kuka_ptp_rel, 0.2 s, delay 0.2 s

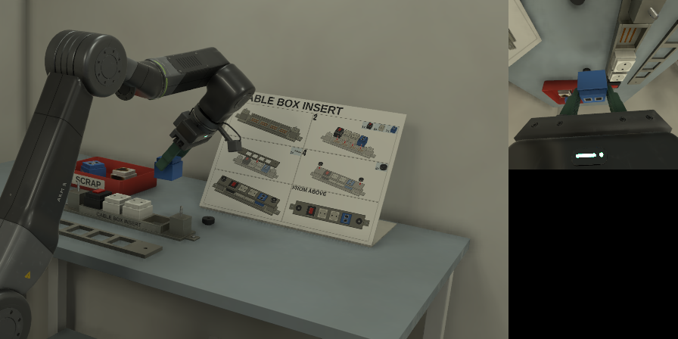R joints -36 37 49 38 99 85, 468 402 977, -44 44 -78, -70 -71 0, 47. Torso joints 264. Base. Camera 30 -1039 1352, 40 89 -24, 92 -39 8

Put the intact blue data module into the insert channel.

PTP_REL {A1 1.68, A2 -3.09, A3 6.77, A4 0.08, A5 -3.05, A6 -2.44}
GRIP(36.8)
